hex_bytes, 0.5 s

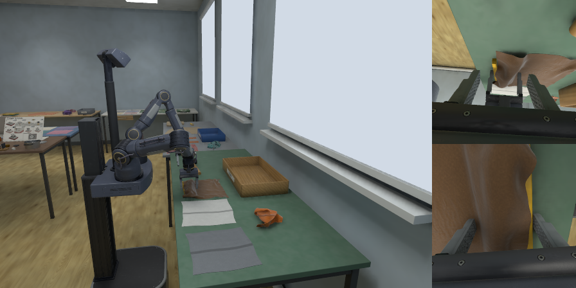R -169 675 1529, 0 100 0, -98 0 -19, 85. L -222 589 1730, 13 73 -67, 98 0 19, 70. Base. Camera 688, 0 25 97, 100 0 0

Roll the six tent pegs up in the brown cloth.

7FD7968038008008003AA8008008008008008005D5800800800
